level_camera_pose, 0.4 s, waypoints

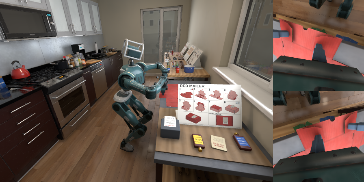R 255 625 1248, 10 92 37, 20 -38 90, 0. L 288 625 1383, -9 93 -36, 21 37 91, 0. Base. Camera 648, -2 42 91, 100 6 0
R564656562510592537520462590000 L572656596491593464521537591000 B500500500

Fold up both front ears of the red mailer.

R563653560510592537520462590000 L572653597
